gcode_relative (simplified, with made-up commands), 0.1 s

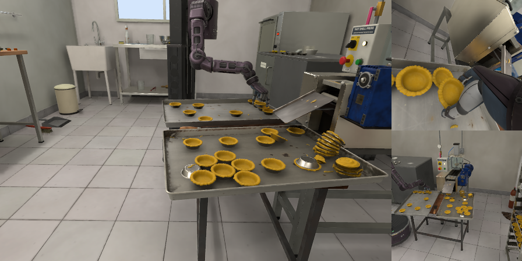R 481 -312 60, 0 0 -100, 96 -29 0, 43, tips 13 1 105, 13 75 106, 5 38 54, -9 35 49, -18 35 44. Base. Camera 561 -1525 359, -32 87 -37, 94 35 2

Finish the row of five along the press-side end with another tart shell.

G91 G1 X17.7 Y-9.3 Z-0.7 A0.3 B0.2 C-1.1 S27.6
